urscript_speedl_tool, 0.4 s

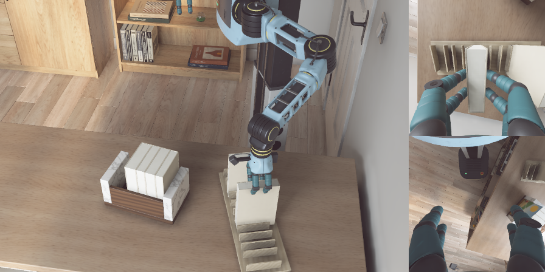R -79 793 1643, 0 100 0, 24 0 -97, 112, tips 19 -66 131, 19 66 131, -19 66 131, -19 -66 131. L 164 1103 1062, 0 100 0, -13 0 99, 25, tips 18 20 131, 19 -22 131, -19 -21 131, -19 20 131. Base. Camera 1299, 0 65 76, 100 0 0

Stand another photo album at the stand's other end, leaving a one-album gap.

speedl(in_tool([0.001, -0.001, 0.000, 0.00, 0.00, 0.00]), a=5) # right
rq_move(0) # right
set_thumb([0.000, 0.000, 0.000]) # right
set_index([0.000, 0.000, 0.000]) # right
set_middle([0.000, 0.000, 0.000]) # right
set_ring([0.000, 0.000, 0.000]) # right
speedl(in_tool([0.002, 0.000, -0.199, 0.00, 0.00, 0.00]), a=5) # left
rq_move(231) # left
set_thumb([0.000, 0.000, 0.000]) # left
set_index([0.000, 0.000, 0.000]) # left
set_middle([0.000, 0.000, 0.000]) # left
set_ring([0.000, 0.000, 0.000]) # left
set_base([0.000, 0.000, 0.000])
